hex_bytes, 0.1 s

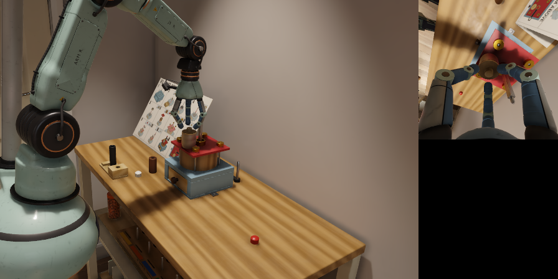R -49 406 1190, 0 100 -2, 82 1 58, 38, tips 0 -27 146, 23 13 146, -24 13 147. Base. Camera 641, 2 36 93, 100 -5 0

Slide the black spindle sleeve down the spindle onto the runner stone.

8C377A792800800800B6880080080080080080080C803800800800800
